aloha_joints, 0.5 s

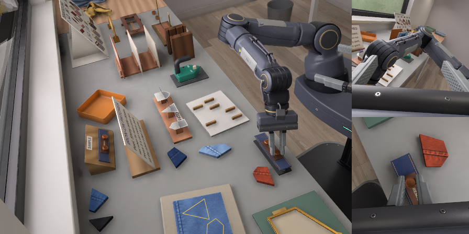R joints 20 67 71 101 -83 64 -161, 486 32 52, 22 35 -91, 84 -54 0, 18. L joints -13 -5 -15 128 74 67 71, 345 54 318, 23 -97 -7, -94 -24 24, 110. Torso joints 431. Camera 1012 494 826, -31 -68 -66, -85 51 -13
[-0.226, -0.086, -0.265, 2.231, 1.300, 1.172, 1.247, 1.00, 0.348, 1.166, 1.235, 1.771, -1.448, 1.115, -2.805, 0.16, 0.431]

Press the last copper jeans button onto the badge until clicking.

[-0.225, -0.081, -0.266, 2.228, 1.300, 1.174, 1.247, 1.00, 0.355, 1.197, 1.208, 1.777, -1.488, 1.090, -2.795, 0.00, 0.431]
